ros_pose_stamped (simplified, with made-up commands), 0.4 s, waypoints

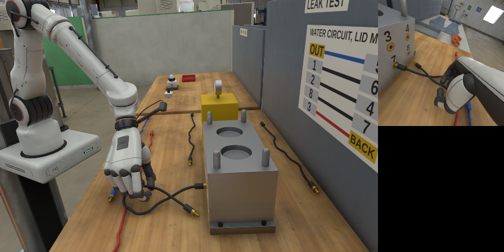R 651 -75 19, 24 9 -97, 37 -93 0, 3, tips 24 49 154, 25 85 157, 9 61 104, -14 58 92, -31 56 85. Base. Camera 1045 -530 464, -45 81 -38, 88 47 -6
pose: {position: {x: 0.6506, y: -0.0754, z: 0.0187}, orientation: {x: -0.974, y: -0.185, z: -0.130, w: 0.023}}
gripper: {position: 0.0030}
thumb: {thumb_x: 0.0243, thumb_y: 0.0487, thumb_z: 0.1544}
index: {index_x: 0.0252, index_y: 0.0850, index_z: 0.1565}
middle: {middle_x: 0.0093, middle_y: 0.0610, middle_z: 0.1041}
ring: {ring_x: -0.0139, ring_y: 0.0578, ring_z: 0.0924}
little: {little_x: -0.0306, little_y: 0.0558, little_z: 0.0848}
base: {forward: 0.0000, left: 0.0000, turn_left: 0.000}

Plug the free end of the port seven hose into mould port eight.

pose: {position: {x: 0.6506, y: -0.0754, z: 0.0307}, orientation: {x: -0.974, y: -0.183, z: -0.128, w: 0.023}}
gripper: {position: 0.0024}
thumb: {thumb_x: 0.0244, thumb_y: 0.0488, thumb_z: 0.1544}
index: {index_x: 0.0255, index_y: 0.0853, index_z: 0.1566}
middle: {middle_x: 0.0092, middle_y: 0.0612, middle_z: 0.1044}
ring: {ring_x: -0.0139, ring_y: 0.0578, ring_z: 0.0940}
little: {little_x: -0.0302, little_y: 0.0558, little_z: 0.0848}
base: {forward: 0.0001, left: 0.0001, turn_left: 0.000}
